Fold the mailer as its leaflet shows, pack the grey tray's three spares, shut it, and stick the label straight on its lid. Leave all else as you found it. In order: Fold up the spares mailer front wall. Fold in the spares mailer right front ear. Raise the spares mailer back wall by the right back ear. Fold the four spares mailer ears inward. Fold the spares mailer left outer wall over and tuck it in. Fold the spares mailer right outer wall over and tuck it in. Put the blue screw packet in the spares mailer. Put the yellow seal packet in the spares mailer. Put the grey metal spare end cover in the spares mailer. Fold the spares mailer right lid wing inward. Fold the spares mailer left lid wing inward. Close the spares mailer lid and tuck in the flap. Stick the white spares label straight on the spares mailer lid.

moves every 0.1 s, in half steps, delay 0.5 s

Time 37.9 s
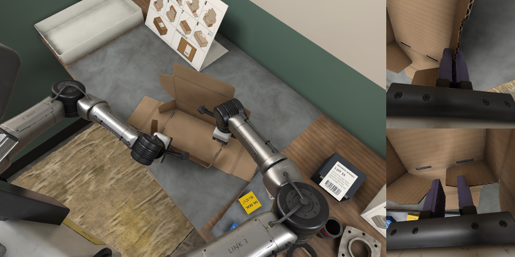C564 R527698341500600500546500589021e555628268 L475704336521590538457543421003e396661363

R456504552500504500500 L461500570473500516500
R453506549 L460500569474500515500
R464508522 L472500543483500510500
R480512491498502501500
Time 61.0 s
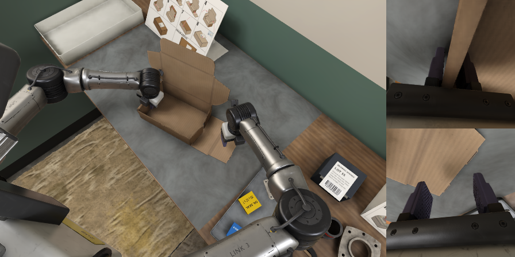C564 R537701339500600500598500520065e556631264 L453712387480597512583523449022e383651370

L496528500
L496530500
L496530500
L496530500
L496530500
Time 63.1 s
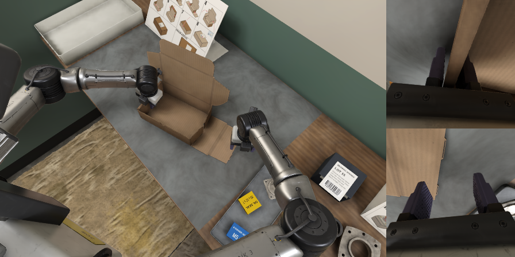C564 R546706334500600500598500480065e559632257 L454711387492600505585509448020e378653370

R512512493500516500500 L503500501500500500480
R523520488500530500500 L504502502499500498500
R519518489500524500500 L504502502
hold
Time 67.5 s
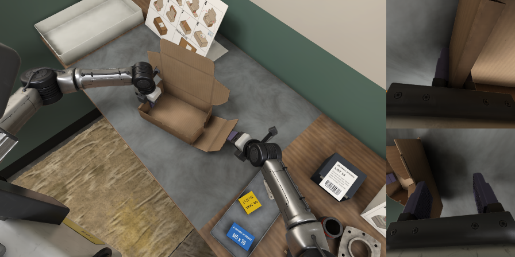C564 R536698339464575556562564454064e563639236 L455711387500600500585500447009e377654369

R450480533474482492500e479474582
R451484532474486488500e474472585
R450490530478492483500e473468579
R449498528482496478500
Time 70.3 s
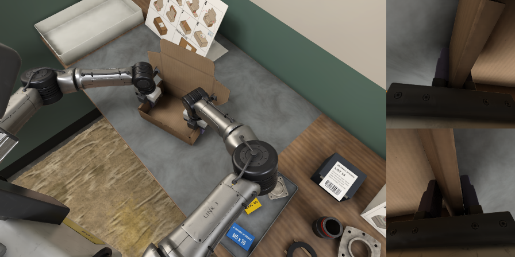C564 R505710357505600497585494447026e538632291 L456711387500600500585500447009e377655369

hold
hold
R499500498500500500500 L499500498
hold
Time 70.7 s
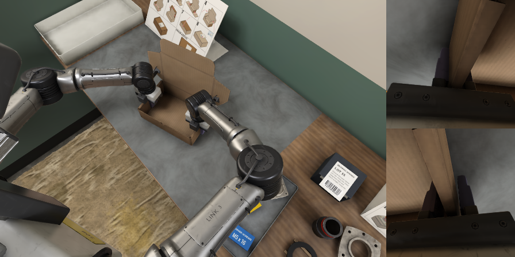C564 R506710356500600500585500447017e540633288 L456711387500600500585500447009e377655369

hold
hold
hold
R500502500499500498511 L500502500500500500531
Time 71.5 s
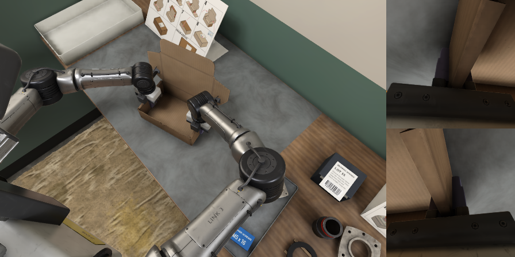C564 R507710356500600500585500447009e540633288 L455711387500600500585500447009e376655370

R502504499491500485500 L500496500
R501512497496500493500 L500486500
R501514497497500495500 L500462500
R502512499497500495500 L500446500
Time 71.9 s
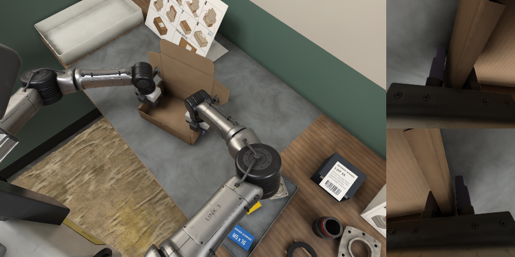C564 R508710355513599492584485448020e537632292 L456711387500600500585500447033e376655370

R503512498497500495500 L498458501
R502512496497500495500 L499486498
R502516496
R501520497
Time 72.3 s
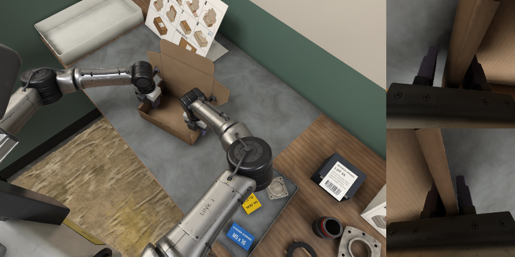C564 R508711355519598488583478449021e534632295 L456706387500600500585500447040e376653370

R501522497
R501526497
R501528497
R501528497
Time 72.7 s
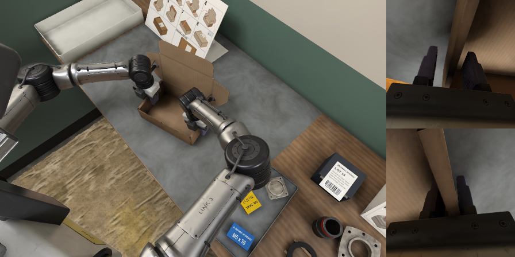C564 R508712355520597487583476449022e533632295 L456703387500600500585500447040e376651371

hold
hold
hold
hold
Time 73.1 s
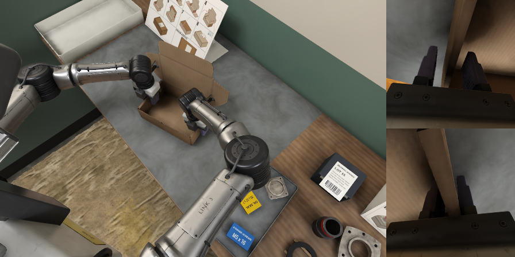C564 R508712355520597488583477449021e533632295 L456703387500600500585500447040e376651371

L496498500
hold
L496498500
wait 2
R499514498501500502519
R497502499503500505500
R497492499505500509500e513492490
R496486500506500510500e513488490
R498488501
R498496501502500503500
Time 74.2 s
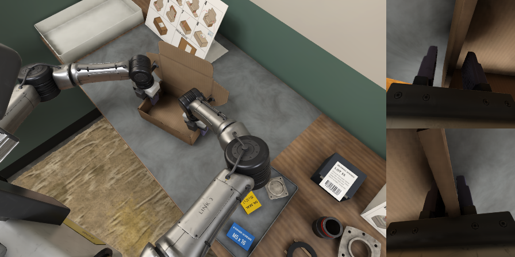C564 R508712355520597488583477449021e533632295 L456703387500600500585500447040e375651371

R498500501
hold
R500496500501500502500 L500494500
R495478503507500512500 L498456501500504500500
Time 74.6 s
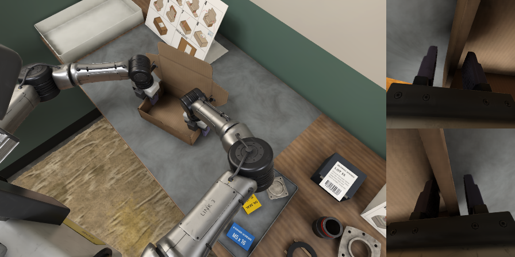C564 R507710355514599492584484448040e536631293 L455702387500600500585500447040e375651371

R491454505512500521500 L498416504502508499500
R496424505509500515500 L495412508502520496500
R503408501504498507500e520448483 L492432510501532495500
R513416490501486502500 L488452512500538493500e479470508
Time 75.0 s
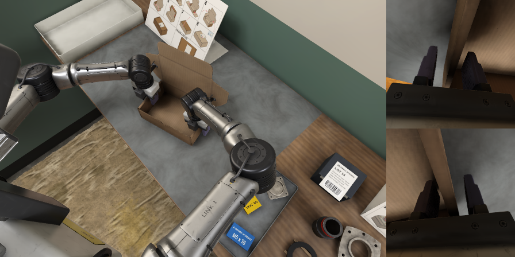C564 R507710355513599492584485448040e536631293 L455702387500600500585500447040e375651371

R526442477498474501500 L489462513500538493500
R534470470498468501500 L491468512500538493500
R537492468500464500500 L490472511500540493500
R539506467500462500500 L488474512503540493500
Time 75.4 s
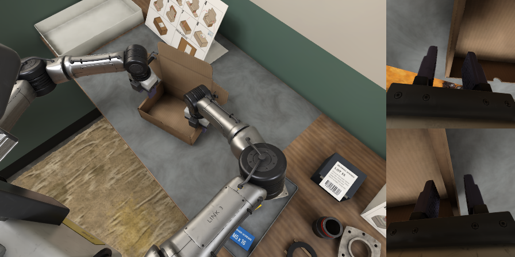C564 R506698356503600498585497448040e541624288 L454688388502600501579499439040e373644373

R537510468498462501500 L488474512503538493500
R540512469498462501500 L488474512502538492500
R540512469500462500500 L488474512500538493500
R539512465500462500500 L488476512500538493500
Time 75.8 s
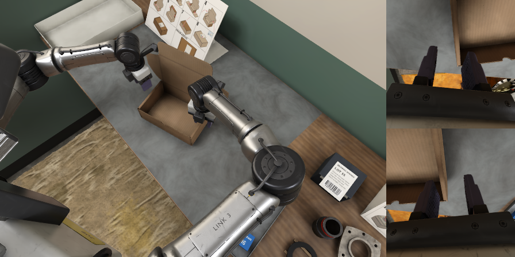C564 R513688350503600499594497467040e547619281 L452679391508600500556495417040e369639374

R538510458501462502500 L488474512502538492500
R536510448499464503500 L488474512502538492500
R534512433498464501500e529498436 L490474511503538493500
R530512414500466500500e531492420 L490474511501538495500
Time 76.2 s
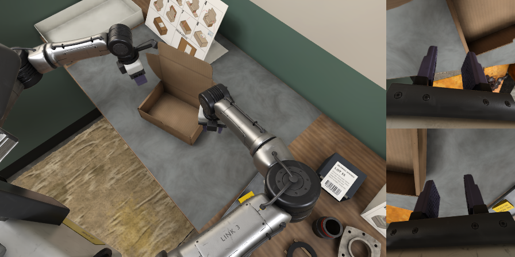C564 R520689345502600499600498491040e552620273 L450674393513599499534495406040e365637374

R526510400500470500500 L490474511500538493500e489482502
R524512392500472500500 L488474512500538493500e491488501
R522510393498474501500 L489472513502538492500e493490500
R522510393498474501500 L494474517502538492500e501488502
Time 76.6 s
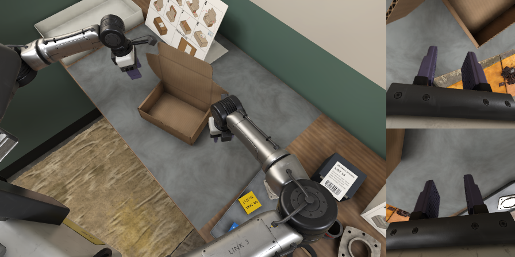C564 R527692335501600500598499518040e558621261 L447669396517598496507494400040e362635374

R522510393498474501500 L500472523500538493500e511486503
R522512393500474500500 L512470535500538496500
R522512393500472500500 L525470550498534497500
R523510398498474501500 L544476565496522498500
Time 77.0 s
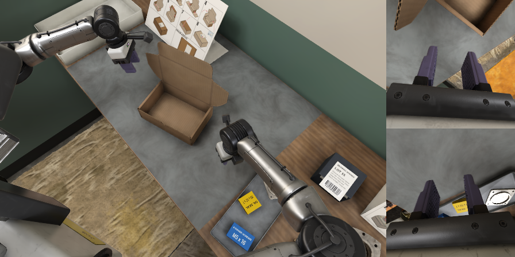C564 R533694311501600500591499541040e564620241 L445662398521597491476496403040e360633375

R520510402498476501500 L557484571496508500500
R522510401498474501500 L544492550497502502500
R523510395500474500500 L520498521499500503500
R519512393500474500500 L502502503
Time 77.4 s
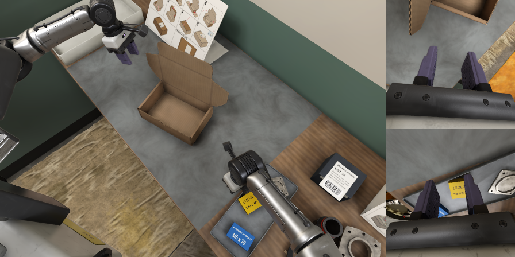C564 R537696292501600501583499556040e565622217 L446657404522596485453497412040e367629375

R517512396498474501500
R513508429498480501500
R508502470
hold
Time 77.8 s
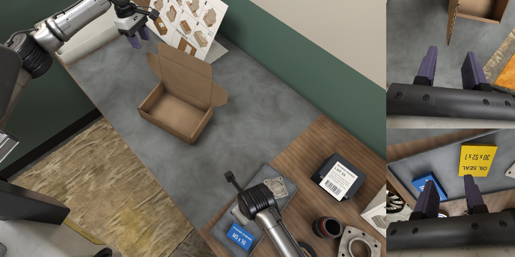C564 R542698268500600500569499573040e559625193 L456654416521596481447494415040e383625374

R500500504
R501500502
hold
hold
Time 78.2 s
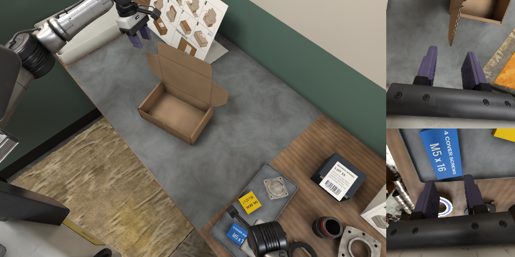C564 R544700253500600500559500581040e551626176 L455654415520596481447494415040e383625374

L502502499
hold
hold
hold
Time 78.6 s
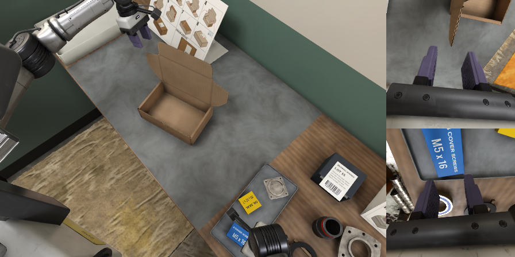C564 R545700253500600500559500581040e551626176 L456654416520596481447494415040e383625374

R479522515500500500529
R459542529
R461548528
R477542516
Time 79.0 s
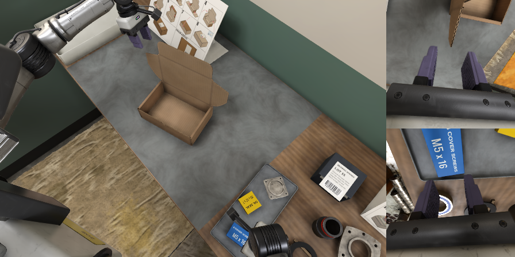C564 R545700253500600500559500581040e551626176 L456654416520596481447494415040e383625374

R490538503
R496536500
R500522500
R501508502
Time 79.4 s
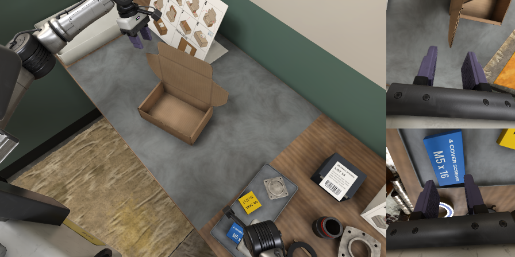C564 R539705257500600500559500581045e556627185 L456654416520596481447494415040e384625374

hold
hold
R500500500500500500478
hold
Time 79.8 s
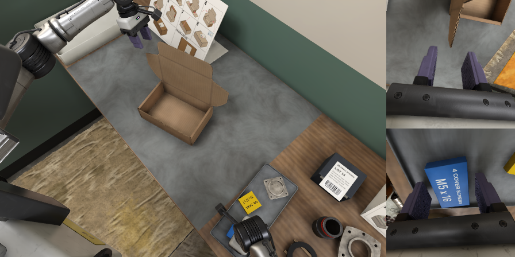C564 R537713258500600500559500581069e558627190 L456654416520596481447495415040e384625374

hold
hold
hold
hold
hold
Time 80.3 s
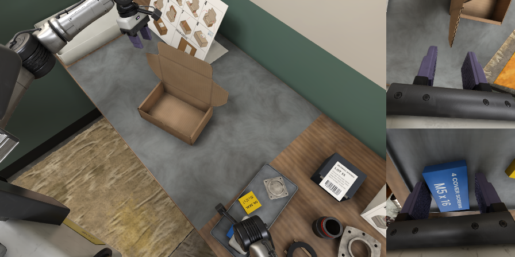C564 R538713258500600500559500581069e558627190 L456654416520596481447495415040e384625374

hold
R499456503
R499416510500502500500
R496414535502510499500
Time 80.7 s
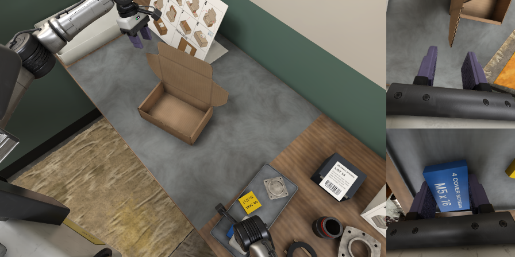C564 R538713258500600500559500581049e558627190 L456654416520596481447494415040e384625374

R493440565500518500500
R488462596500524500500
R486478609500528500500
R485484611500530500500e530486627
R485486611500530500500e520484626
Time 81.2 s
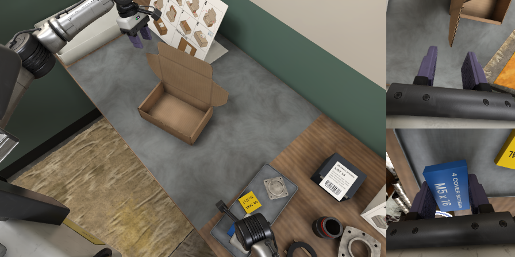C564 R537701261500600500561500579049e557626187 L456654415520596481447494415040e384625374

R486484613500530500500
R485486611500530500500
R485484611500530500500
R485484611503530501500
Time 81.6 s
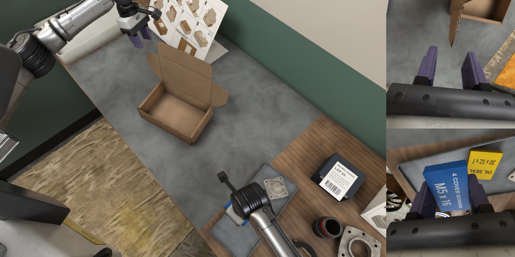C564 R534695285500600500577500564049e564624210 L456654415520596481447494415040e384625374

R485484611503530501500e482490602
R484486610500530500500
R482486609500530500500
R471488606500532500500
